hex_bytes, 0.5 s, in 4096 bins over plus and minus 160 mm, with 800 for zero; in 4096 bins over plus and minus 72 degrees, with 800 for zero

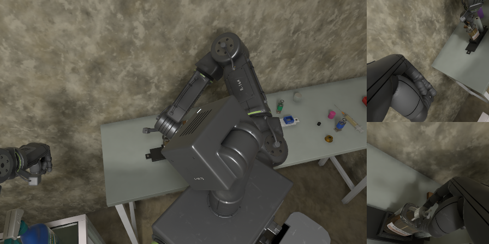R -53 895 668, 0 100 0, 9 0 100, 7, tips 15 26 104, 14 54 105, 6 38 53, -9 36 47, -18 35 42. L -345 647 371, 0 100 0, -15 0 -99, 0, tips 17 -37 67, 14 -40 105, 5 -37 63, -8 -34 56, -18 -33 50. Base. Camera 1902, 0 78 63, 100 0 0

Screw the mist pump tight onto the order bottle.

7F7807801800800800FFF80080080080080080080080080080080080080080080080B7F77FC800800800FFF800800800800800800800800800800800800800800800800800800
